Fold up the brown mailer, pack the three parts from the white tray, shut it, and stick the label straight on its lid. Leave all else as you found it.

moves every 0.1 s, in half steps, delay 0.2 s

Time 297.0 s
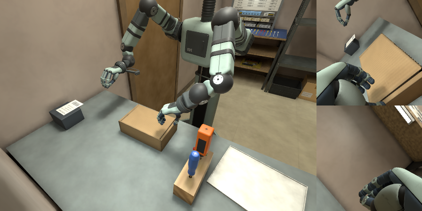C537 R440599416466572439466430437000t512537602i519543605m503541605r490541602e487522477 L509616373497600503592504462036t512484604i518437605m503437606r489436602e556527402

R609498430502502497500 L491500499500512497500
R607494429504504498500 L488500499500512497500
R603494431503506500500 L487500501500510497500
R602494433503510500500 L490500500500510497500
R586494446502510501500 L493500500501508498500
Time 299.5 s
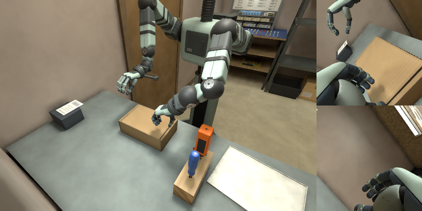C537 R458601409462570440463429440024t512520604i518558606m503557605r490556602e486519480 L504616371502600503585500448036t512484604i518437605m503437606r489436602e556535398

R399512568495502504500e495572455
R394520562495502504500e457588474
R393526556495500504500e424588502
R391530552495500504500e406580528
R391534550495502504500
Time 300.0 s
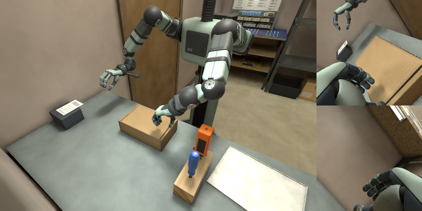C537 R431605426459566437464425444026t512520604i517558606m503559605r489559602e492531468 L505617371502600503586500448036t512484604i518437605m503437606r489436602e556535398

R393534546496502502500
R394534545496502502500
R397532544495502504500
R431520531
R475506514
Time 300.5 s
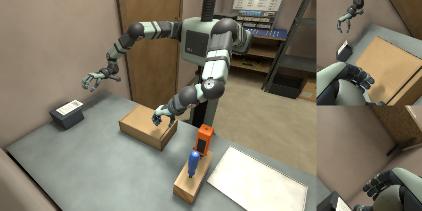C537 R401614438457563435466422448026t512520604i517558606m503559605r489559602e470550479 L504616371502600503586500448036t512484604i518437605m503437606r489436602e556535398

hold
hold
hold
R502498501
R500510497497500500500t500502501i500497500m500497500r500497500
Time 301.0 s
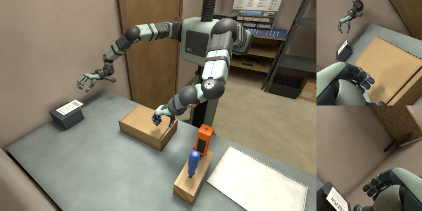C537 R394616441456562435466421449026t512520604i517558606m503559605r489559602e464556486 L505616371502600503586500448036t512484604i518437605m503437606r489436602e556535398

R494540488493500503500t500502500i500497499m500499500
R488560479492500504500t501509498i500494498m500498499
R483556473494502505500t500502500i500499500m500499500
R481540472497502505500t500505499i500498500m500498500
R481520472498500503500t501509498i500495499m500497499
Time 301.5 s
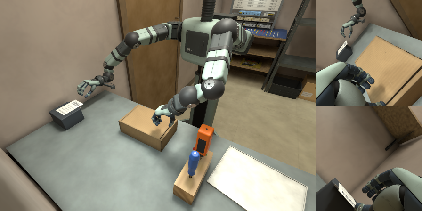C537 R392625437455558432467418452018t513525604i517554604m503557605r490556602e462564489 L504616371502600503586500448036t512484604i518437605m503437606r489436602e556535398

R483506473t500498500i500501500m500499500
R484500474
R490498480t499494502m500501501
R497496490
hold
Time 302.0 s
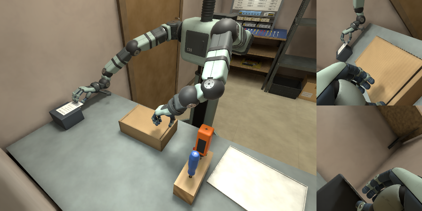C537 R386630429454556431469417454017t513525604i517554605m503555605r490556602e461576494 L504616371502600503586500448036t512484604i518437605m503437606r489436602e556535398

R504496501
hold
Rt500504500i500499501m500497500r500497500
Rt500506500i500496501m500495500r500495500
Rt500506500i500495500m500495500r500494500
Rt500506500i500493500m500495500r500494500
Rt500505500i500493500m500495500r500494500
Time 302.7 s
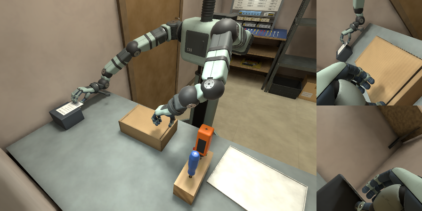C537 R386630428454556431469417454015t513526605i517554606m503553605r489553602e461578494 L504616371502600503586500448036t512484604i518437605m503437606r489436602e556535398

Rt500505500i500494500m500495500r500494500
Rt500505500i500493499m500494500r500494500
Rt500503499i500496499m500499500r500495500
Rt501511496i500492497m500497498r500498499
Rt502519492i499488495m501495497r501496498
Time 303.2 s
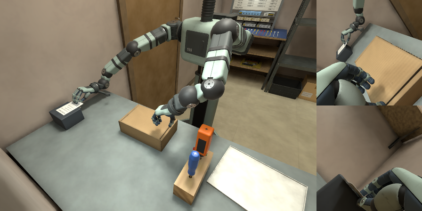C537 R386630428454556431469417454002t512532605i517547606m503547606r489545603e461578494 L504616371502600503586500448036t512484604i518437605m503437606r489436602e556535398

Rt503522490i499487494m501494496r501495498
Rt502519491i499486494r501495498
Rm500493497
Ri498486494m500494497
hold
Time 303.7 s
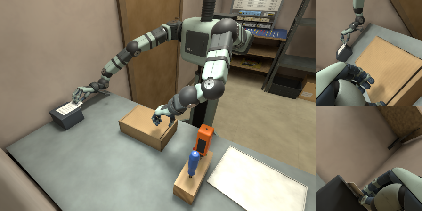C537 R385629428453555431469417454000t513536604i518545606m504546605r489544603e461578494 L504616371502600503586500448036t512484604i518437605m503437606r489436602e556535398

hold
R507500505
R507496507
R507494510
R511490513
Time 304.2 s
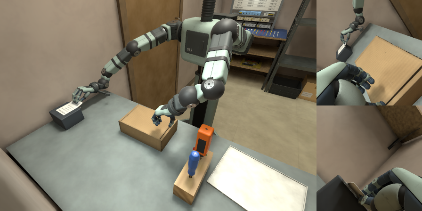C537 R386629428453555431469417454000t512536604i518545606m503545605r489543603e461577494 L504617371502600503586500448036t512484604i518437605m503437606r489436602e556535398

R514486518
R516480519
R517476517
R519468518501500498500
R525456520504500498500
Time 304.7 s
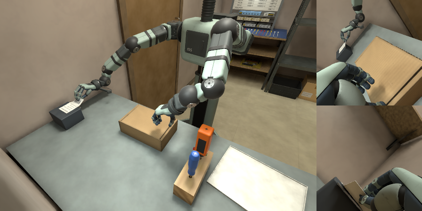C537 R388626431454556431469417454000t513537603i518544606m504544604r490540601e461571492 L505616371502600503585500448036t512484604i518437605m503437606r489436602e556535398

R532444521506500495500
R535432520511500491500t503517493i499486494
R537420514514500490500
R536410501514500490500
R531420495513500492500
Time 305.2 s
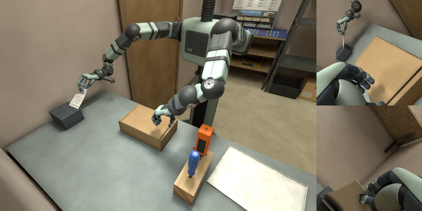C537 R394614436456561435465421449000t512537603i518544606m503545605r490539601e465553485 L504616371502600503586500448036t512484604i518437605m503437606r489436602e556535398

R518454496
R507488500502498497500
hold
R499500502500500500500
hold
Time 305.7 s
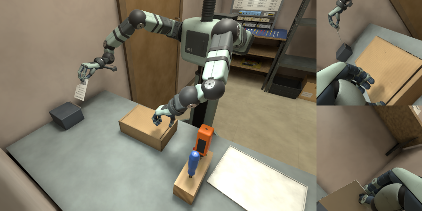C537 R401599436459569440461428443000t513537604i518544606m504545605r490539601e472536482 L505616371502600503586500448036t512484604i518437605m503437606r489436602e556535398

hold
hold
R503498502
R503498502
hold
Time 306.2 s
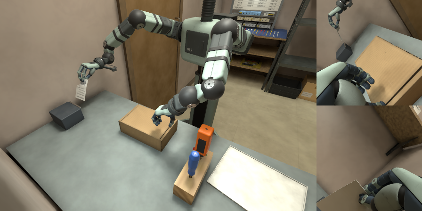C537 R400599436459569440461428443000t513537604i518544606m504545605r490539601e472536482 L504616371502600503586500448036t512484604i518437605m503437606r489436602e556535398

hold
R547496475503496500500
R593496449503494500500
R614494437503496500500 L504498501
R610496439503498500500e551450487
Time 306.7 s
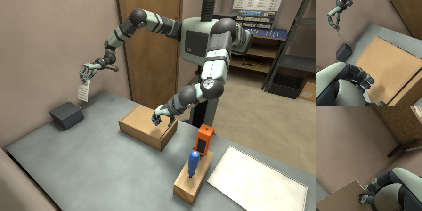C537 R404599434460570440461429442000t513537604i518544606m504545605r490539601e475535480 L504616371502600503586500448036t512484604i518437605m503437606r489436602e556535398

R611496442501496498500e530448509
R609496448501492498500e519456518
R608496449501492498500e516464516
R608498445501494498500e513472512
R608498439501498498500t504517492i498486493
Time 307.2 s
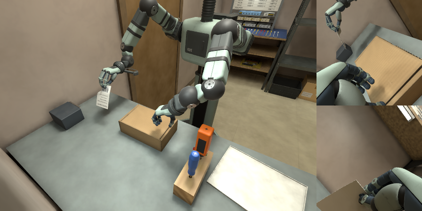C537 R437599416464572440464430438000t513537604i519544606m504545605r490539601e488522477 L504616371502600503586500448036t512484604i518437605m503437606r489436602e556535398

R607500437502502497500
R607498437
R606496438502502497500
R607496437502504497500
R602496443503506500500
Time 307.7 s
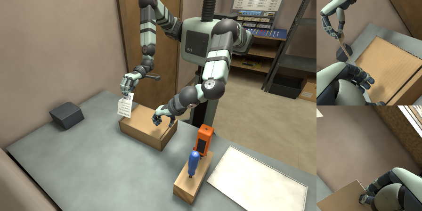C537 R467598399466573441464432436000t513537604i516544605m503545605r490539601e487518480 L505616371502600503586500448036t512484604i518437605m503437606r489436602e556535398

R566496466
R524496490500502500500
hold
hold
hold
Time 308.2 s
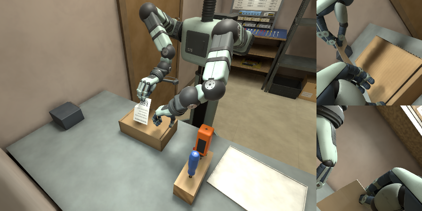C537 R484598388466574443462433436000t513537604i516544605m503545605r490539601e487528473 L505616371502600503586500448036t512484604i518437605m503437606r489436602e556535398

hold
hold
R500500503
hold
hold
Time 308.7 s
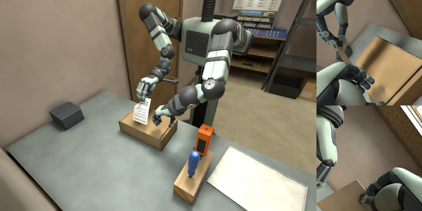C537 R484598388466574443462433436000t513537604i516544605m503545605r490539601e487529473 L505616371502600503586500448036t512484604i518437605m503437606r489436602e556535398

hold
R500512503502500504500
R502524501504500508500
R502526501t503516493m500495498
R502522501502502504500
R501522506
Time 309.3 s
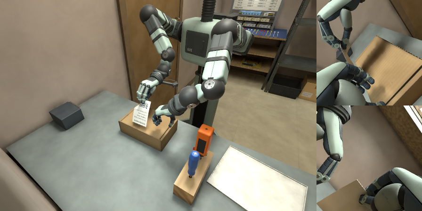C537 R484601388463574444464433435000t513537604i516544605m503545605r490539601e488530472 L505616371502600503586500448036t512484604i518437605m503437606r489436602e556535398

R503520510
R508520516
R513520524
R513522527
R514524525
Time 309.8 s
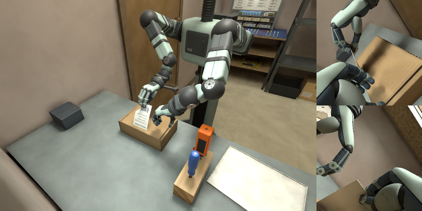C537 R485607390462574445464433435000t512537604i516544605m503545605r490539601e488536469 L505616371502600503586500448036t512484604i518437605m503437606r489436602e556535398

R516530526
R515534528
R511536525
R511536523 L498500506
R510530517 L480506515
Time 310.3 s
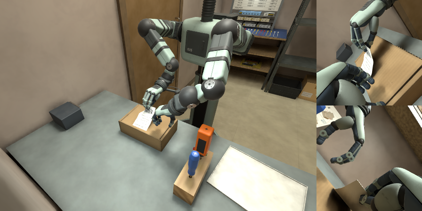C537 R489615396462574445464433435000t512537604i516544605m503545605r490539601e484545468 L505616371502600503586500448036t512484604i518437605m503437606r489436602e556535398

R506526512 L460512525
R504522508 L451514531
R504522508 L449516530
R504522508 L449516530500498500500
R503518507 L451518531
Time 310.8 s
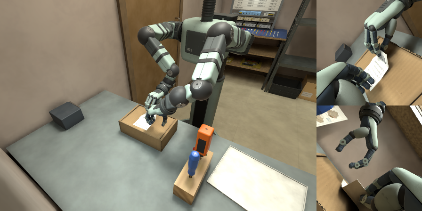C537 R490622399462574444464432436000t512537604i516544605m503545605r490540601e483553467 L496619376502600503585500448036t512484604i518437605m503437606r489436602e553538400

L456518527
Rt502515493r501497498 L461520526
R499502502 L470520521
L478520516
L489516509
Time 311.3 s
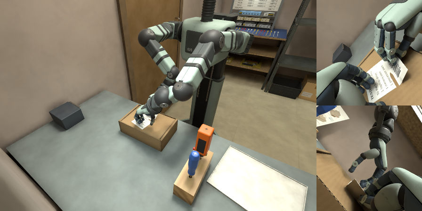C537 R491625400462574444464433435000t513536604i516544605m503544604r490541601e484556467 L484625383502600503586500449036t512484604i518437605m503437606r489436602e547544402

Rt502517493m500498499r500498499 L498512503
hold
L503504502
hold
Lm500499500
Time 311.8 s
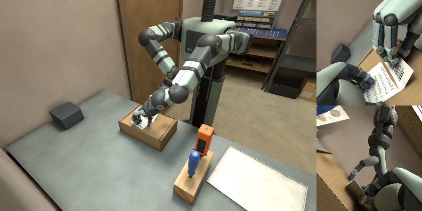C537 R490626400462574444464433435000t513536604i515544605m503544604r490541601e484556467 L481628384501600503586500449035t512484604i518437605m504437605r489436602e546548403

hold
Lm500498501
L504500501
L507490500
L512482497
Rt501517492i501486494r500497498 L529484487
L546492477m500501500
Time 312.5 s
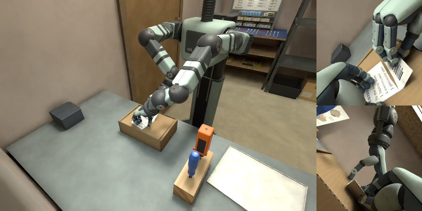C537 R490626400462574444464433435000t513536604i515544605m503544604r490541601e484556467 L482627384502600503586500449036t512485604i518437605m504436605r489436602e546547403

L554498472
L551500473
L540504479
L528508485
L515512496
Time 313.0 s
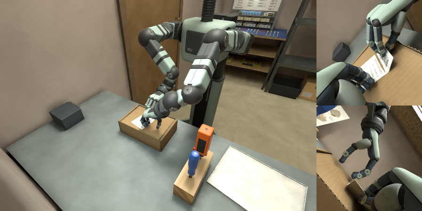C537 R491626400462574444464433435000t512536604i515544605m503544604r489540601e484556467 L493625377502600503586500449036t512485604i518436605m504436606r489436602e550543400

L506514502
L500508503
L500504503
Rt501517493i502485494m501499500
Lm500499500
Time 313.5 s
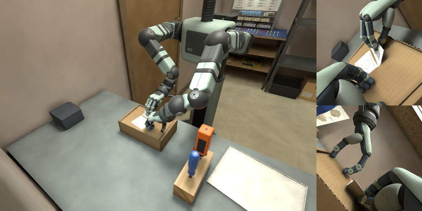C537 R491626400462574444464433435000t512536604i515544605m503544604r489541601e484556467 L496628375501600503586500448035t512485604i518437605m504437605r489436602e552544398

hold
R499496502 Lm499498500
R497492500
R497490498 Lt501501501m499499501
R497490498 Lm500499501
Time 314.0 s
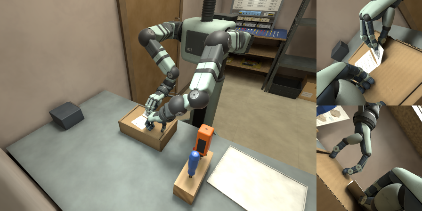C537 R490625399462574444464433435000t512535604i514544605m504544605r490540601e484555467 L496628375502600503586500449035t512484604i518437605m504437605r489436602e552544398

R497488500i502485493m500496497
R497488500
R498490499 Lt501502500
R500490500t499517492i498489495r500502501 Lm500498501
R503488500
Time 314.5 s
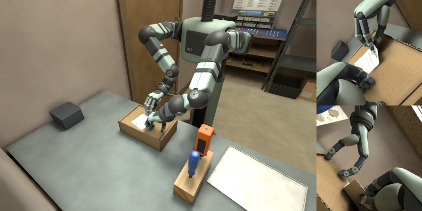C537 R489623399462574444464433435000t512536604i517544606m504543604r490539600e484552467 L496628375502600503586500449035t512484605i518436605m503437605r489436602e552544398

R503488500
R500488500i499486494
R500488500
R500488500i501484493
R499488502i502483492 Lm500497501
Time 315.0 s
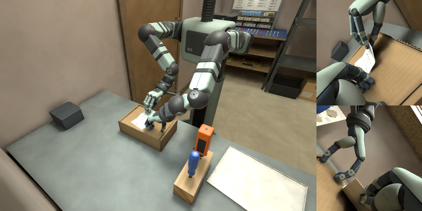C537 R489620398462574444464433435000t512537604i515545606m504544604r490540601e484550467 L496628375502600503586500448036t513485605i518436605m503437605r489436602e552544398

R499488502
R500488500i500486494
R500488500i498488495 Lt500502500
R501488498i497490496m500497499
R501488498i495491496 Lm500496502
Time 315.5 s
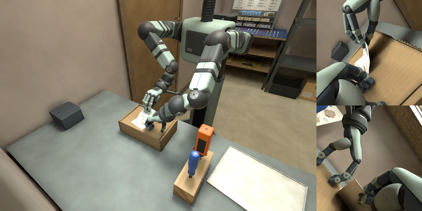C537 R488618397462574445464433435000t513536604i519544606m504543604r490540601e484547468 L496628375502600503586500448036t513485605i518436605m504437605r489436602e552544398

R500486500i497488495
R500486503
R502498504i499486494 L500498503500500500500t500499500
Ri500485493 Lm499497501
R501500506
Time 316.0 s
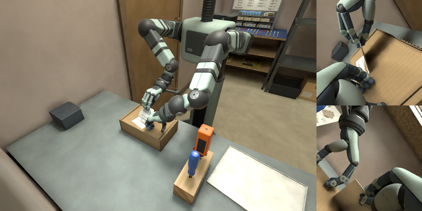C537 R488615396462574445464433435000t512536604i516545606m503543604r490540601e485545468 L496628375501600503586501448038t513486605i518436605m504436605r489436602e552544398

Lm499499500
hold
Lm499500500
hold
R499498502
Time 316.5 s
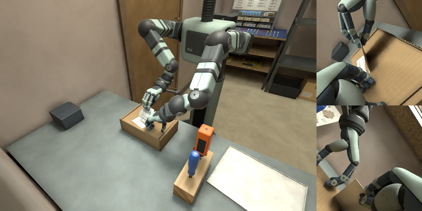C537 R488616396462574445464433435000t512536604i517545606m503543604r490540601e484545468 L496627375501600504586501448037t513485605i518437605m503435606r489436602e552544398

R495494497 L500502503m500501500
R491492491 L500504503
R490492490 Lm500501500
R490492490500498500500
R490494490
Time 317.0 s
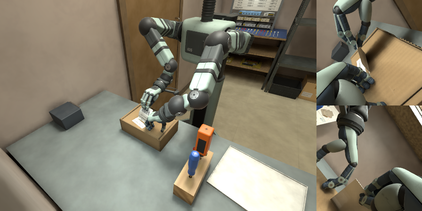C537 R486615395462574445464433435000t512536604i517544606m503543604r490540601e486543468 L496628375501600503586501448037t513485605i518437605m503436605r489436602e552544398

R490492490
R490492490 Lm500501500
R492492494
hold
L504502505
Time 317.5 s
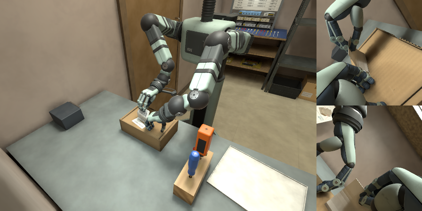C537 R483614391462574445464433435000t512536604i517544606m503543604r490540601e488539467 L496628375501600503586501448037t513485605i518437605m503436605r489436602e552544398

Lm501501500
hold
Lt499500500
R500494503
R499492502
R499490502 Lm500500501
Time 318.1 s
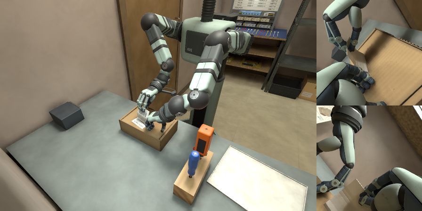C537 R483614391462574445464433435000t512535604i517544606m503543604r490540601e489538467 L496628375501600503586501448036t513485604i518437605m504437605r489436602e552544398

R498488503
R499486502
R500492503t502515494i499487494m501494497
R499492502 Lt501500500
R497492500
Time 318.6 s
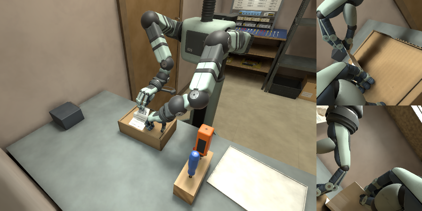C537 R482611391462574444464433435000t511536603i517543605m503545605r490541601e489536468 L496628375501600503586501448036t512485604i518436605m503437605r489436602e552544398

R498492499 Lm500499500
R500490500
R499488502t503516493i500486494m500493496
R497488500
R497490500t503516493i499488495m500492496
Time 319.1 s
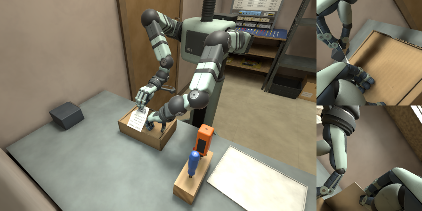C537 R481609390462574445464433435000t511536604i516543605m504545605r490541601e489535469 L496628375501600503586501448036t512485604i518437605m503437605r489436602e552544398

R497490500t503517493i497492497 Lm500499501
R497492500
Ri500488494
hold
Rt504517493i497491496
